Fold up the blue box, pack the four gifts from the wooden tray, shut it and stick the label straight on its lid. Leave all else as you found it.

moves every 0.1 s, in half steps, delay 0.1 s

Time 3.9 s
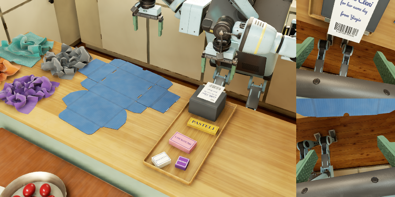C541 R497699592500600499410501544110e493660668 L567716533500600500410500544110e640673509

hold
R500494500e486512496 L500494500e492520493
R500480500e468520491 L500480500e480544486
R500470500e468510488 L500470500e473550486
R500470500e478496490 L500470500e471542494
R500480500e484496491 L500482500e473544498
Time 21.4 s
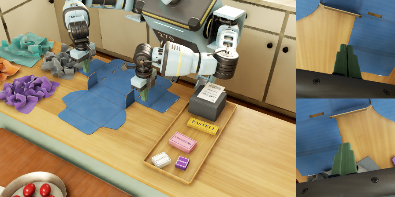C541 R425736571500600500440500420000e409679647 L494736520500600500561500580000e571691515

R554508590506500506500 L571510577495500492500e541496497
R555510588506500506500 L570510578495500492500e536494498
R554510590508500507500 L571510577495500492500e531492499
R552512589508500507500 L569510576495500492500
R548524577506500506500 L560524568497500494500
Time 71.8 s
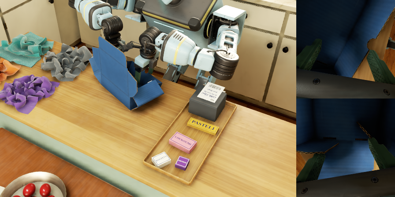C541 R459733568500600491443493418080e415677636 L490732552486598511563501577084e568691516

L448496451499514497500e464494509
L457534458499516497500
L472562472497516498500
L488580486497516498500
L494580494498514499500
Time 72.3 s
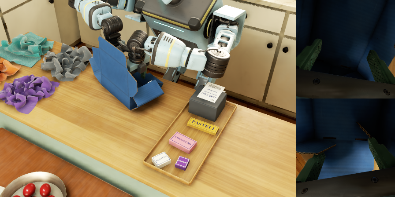C541 R459733568500600491443493418080e415676636 L480734543490599511574500567084e560692518

L498560499
R501516505510504494500 L500536500
R502484508510516492500 L499524497e503502499
R508450514508530491500 L499520497500500500500e503502499
R521440531505538491500 L499522497
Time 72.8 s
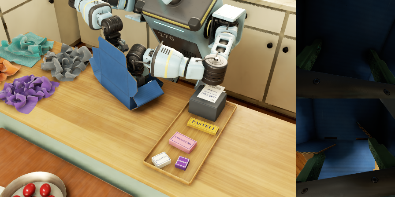C541 R459733568500600492441494419080e415676636 L480747542491599511578500562084e560699518

R534454545502536492500
R525478533501522494500
hold
hold
hold
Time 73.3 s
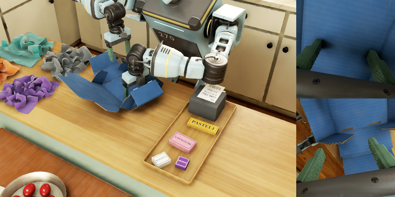C541 R465722576505600494422500438080e415670641 L480747542491599511578500562084e560699518

hold
R514524508502500501486
R527548518e502506492
R521548512
R502532501
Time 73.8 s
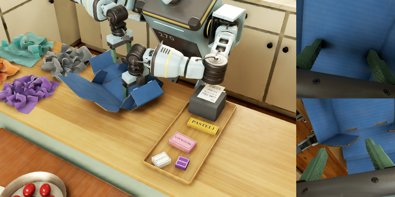C541 R468727578504600495422500438066e415671640 L480747542491599511578500562084e560699518

R483516485
R469506475
R463504469
R462512470 L498514499
R463518471 L492484505503500502500
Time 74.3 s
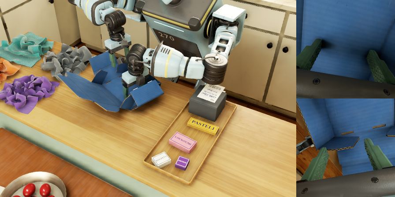C541 R464730575505600495422501438066e414674639 L480747542491599511578500562084e560699518

R469522477 L487446511507500504500
R482518487 L483414513508500507500
R491514495500502504500 L487412518506500506500e491460507
R493514496 L502432532506500506500e503466502
Re503494499 L522454550508500507500e520480498
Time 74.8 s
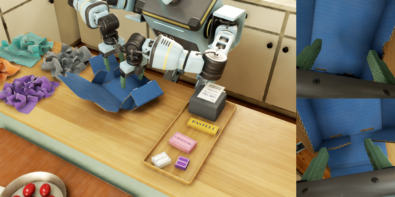C541 R459731571506600496422502438067e414676638 L477732545488598515578500562084e558693519

L540480563509500505500e528496491
L544502563509502505500e535508488
L533540547509502505500e530530488
L517564526509500505500e528542488
L506548510
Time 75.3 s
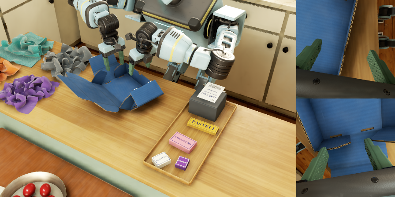C541 R459731571506600496422502438067e414675638 L486729560482596522579500562084e565693516

L501520503502500501500
L498504499
hold
R495514497497500505513 L498502496500500500460
L494514494500500500460
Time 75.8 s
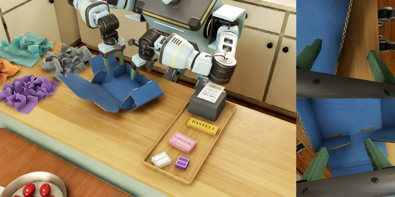C541 R459731571506600496422502438067e414675638 L487735562481595524578500562084e567697516

L492526493500500500460
L493520496500500500460
L497506498500500500460
L498500499500500500466
R500510500500500504500
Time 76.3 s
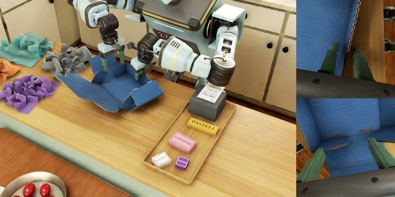C541 R458731570506600495422502438079e414675638 L486739561481595524578500562020e566699516

R498478496
R493444489500500504500
R471438471500500504500
R448464455502500504500
R434492447e511502477
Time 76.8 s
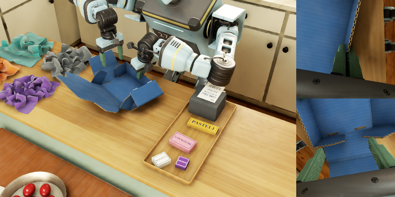C541 R455722567504600496422500438080e416672637 L486738561480595524578501562003e566699516

R433512449e510508476 L500504500
R455546466501500503500 L500506500
R486570492 L500508500
R519550516 L500512500
R539514532500500500500 L500516500
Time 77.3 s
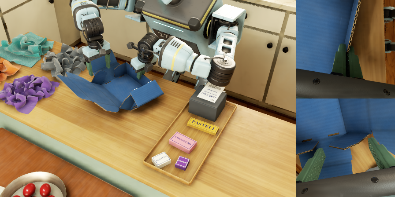C541 R443729558502600498422500438080e417677632 L486739561480595524578501562003e566699516

R548500537
R548510537e497494510
R540520531e499494506
R534524525
R525524512503500499500
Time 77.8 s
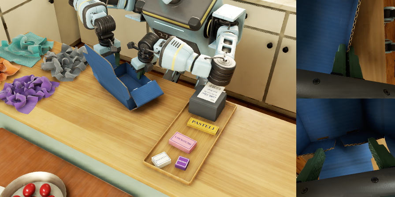C541 R454730566501600496422498438080e415675636 L486739561480595523578502562003e567699516

R522522499 L500518500
R523526493501498498500
R523530493499498497500
R515530497
R511530502
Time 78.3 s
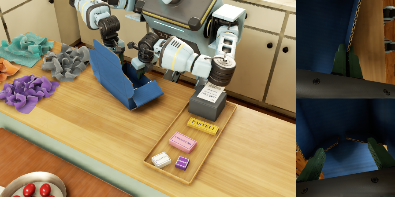C541 R457731565501600495422498438078e416675634 L486739561480595523579501562003e567699516

hold
R507528504502500501500
R504528505
R504528505
hold
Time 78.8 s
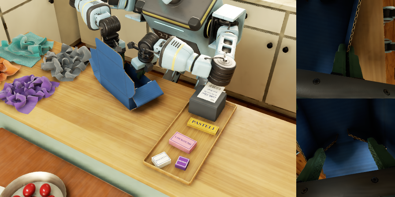C541 R458731565502600495421498438078e417675633 L486739561480595524579501562003e567699516

R504528505502498501497 L498514499502498497540
R502532504 L498506499502500497540
R502534504 L498498499501500498540
R501534503 L500492500500500500540
R501536503503500502500 L499492497500500500540
R499538502503500502503 L500480496500500500533
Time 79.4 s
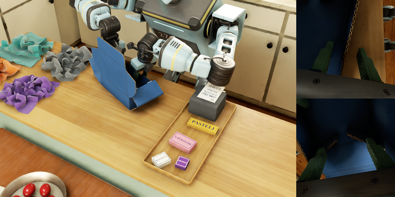C541 R458731565502600494421498438073e416675634 L486739561482595524579500561051e566699516

L504460489
L511434474
L510426452496498500500
L499442430484494500500e511454502
L490464415472490497500e501456505
